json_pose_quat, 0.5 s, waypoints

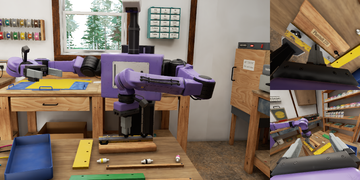R 481 -267 274, 32 95 -7, 95 -31 5, 94. L 478 53 57, 0 0 -100, 76 -66 0, 3. Camera 1383 243 413, -97 -17 -20, -17 98 2
{"right": {"position": [0.481, -0.267, 0.274], "rotation": [0.385, -0.583, -0.442, -0.563], "gripper": 0.094}, "left": {"position": [0.478, 0.053, 0.057], "rotation": [0.000, 0.910, 0.415, -0.001], "gripper": 0.003}}

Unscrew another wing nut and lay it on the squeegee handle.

{"right": {"position": [0.482, -0.267, 0.274]}, "left": {"position": [0.479, 0.054, 0.056], "rotation": [0.001, 0.448, 0.894, 0.000], "gripper": 0.000}}
